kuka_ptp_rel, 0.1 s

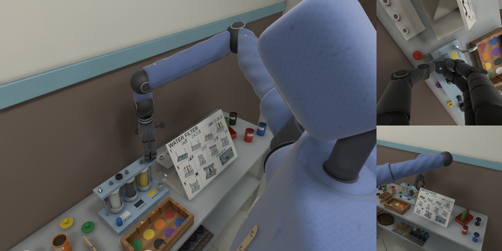R joints 111 58 -121 116 -73 3 13, 656 -396 1063, 0 0 -100, -68 73 0, 17, tips 0 -20 176, 15 19 177, -15 20 177. Torso joints 843. Base. Camera 148 291 1822, 34 -74 -58, -91 -42 2

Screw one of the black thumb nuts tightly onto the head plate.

PTP_REL {A1 -0.71, A2 0.27, A3 0.96, A4 -0.02, A5 -0.52, A6 -0.24, A7 10.05}
GRIP(1.9)
